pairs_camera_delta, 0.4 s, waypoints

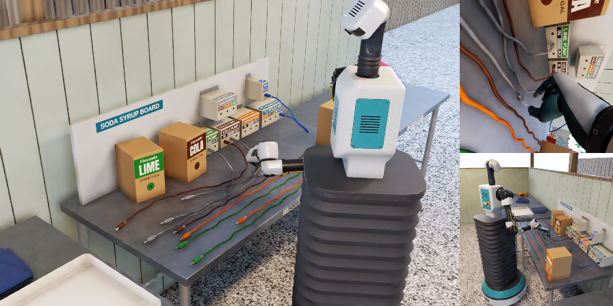R 131 57 2164, 38 43 82, -80 -29 53, 11, tips 15 28 124, 15 65 125, 6 43 74, -10 40 66, -21 39 60. Base. Camera 1053, 1 -90 -44

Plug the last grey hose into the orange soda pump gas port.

position x=+4 y=+25 z=+17 rotation rx=+0.0 ry=-1.0 rz=-0.4 grip=+1 thumb thumb_x=+0 thumb_y=+0 thumb_z=+0 index index_x=+0 index_y=+0 index_z=+0 middle middle_x=+0 middle_y=+0 middle_z=+0 ring ring_x=-1 ring_y=+0 ring_z=-1 little little_x=+0 little_y=+0 little_z=-1 | base forward=+0 left=+0 turn_left=+0.0
